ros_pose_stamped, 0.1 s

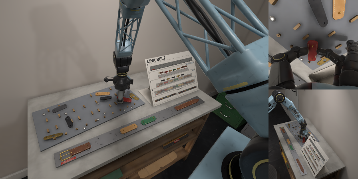R 719 -149 38, 4 -4 -100, 69 -72 5, 24, tips 0 -27 158, 30 112 167, 0 20 159, -30 110 169. Camera 161 298 633, 57 -57 -59, -67 -74 6
pose: {position: {x: 0.7185, y: -0.1490, z: 0.0378}, orientation: {x: 0.927, y: 0.375, z: 0.009, w: 0.025}}
gripper: {position: 0.0242}
thumb: {thumb_x: 0.0000, thumb_y: -0.0271, thumb_z: 0.1577}
index: {index_x: 0.0303, index_y: 0.1118, index_z: 0.1669}
middle: {middle_x: 0.0000, middle_y: 0.0204, middle_z: 0.1592}
ring: {ring_x: -0.0303, ring_y: 0.1095, ring_z: 0.1688}

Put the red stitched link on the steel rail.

pose: {position: {x: 0.7192, y: -0.1489, z: 0.0430}, orientation: {x: 0.927, y: 0.375, z: 0.008, w: 0.025}}
gripper: {position: 0.0092}
thumb: {thumb_x: 0.0000, thumb_y: -0.0220, thumb_z: 0.1558}
index: {index_x: 0.0303, index_y: 0.1038, index_z: 0.1719}
middle: {middle_x: 0.0000, middle_y: 0.0132, middle_z: 0.1560}
ring: {ring_x: -0.0303, ring_y: 0.1025, ring_z: 0.1733}
